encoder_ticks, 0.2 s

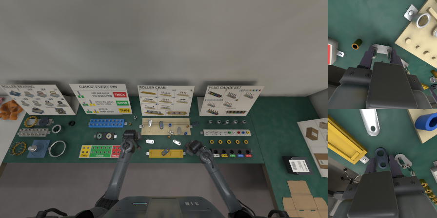R joints -23 15 -16 99 -20 -71 -19, 242 -198 21, 0 -1 -100, 86 -51 0, 40. L joints -17 1 -7 95 6 -78 21, 313 212 35, 0 0 -100, 35 -94 0, 50. Torso joints 643. Base. Head 0 69. Camera 216 0 950, 36 0 -93, 0 -100 0
1784,2217,1864,3173,1819,1237,1829,40,1853,2056,1971,3126,2120,1164,2283,50,643,0,0,2048,2048,2829

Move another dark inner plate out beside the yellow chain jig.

1772,2209,1845,3219,1841,1196,1855,40,1841,2065,1963,3186,2127,1117,2286,42,643,0,0,2048,2048,2829
